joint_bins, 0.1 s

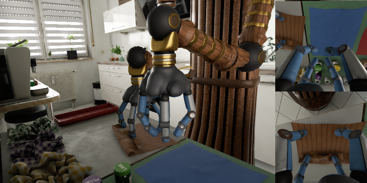R joints -42 -3 22 105 1 -102 -1, 497 -93 790, 0 0 -100, 93 38 0, 130, tips 0 -75 179, 74 0 179, 0 75 179, -74 0 179. L joints -12 14 -2 97 0 -111 -42, 625 125 877, 0 0 -100, -57 82 0, 40, tips 0 30 179, 30 -1 179, 0 -30 179, -30 0 179. Torso joints 500. Base. Camera 1019 409 1100, -70 -68 -22, -69 72 -5

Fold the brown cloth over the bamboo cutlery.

128 127 128 128 128 128 129 170 128 128 128 128 128 128 128 128 128 128 128 128 128 128 128 128 128 128 128 52 128 128 128 128 128 128 128 128 128 128 128 128 128 128 128 128
